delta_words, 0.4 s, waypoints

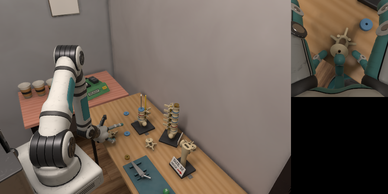R -221 935 954, 31 72 62, 26 56 -78, 102, tips 0 -113 134, 103 -33 136, 25 35 147, 12 -17 93, -41 -13 147. Base. Camera 963, 0 56 83, 100 -1 0

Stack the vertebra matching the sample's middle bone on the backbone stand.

R right 0 close 6i499500501m494491503r500500500l510503503
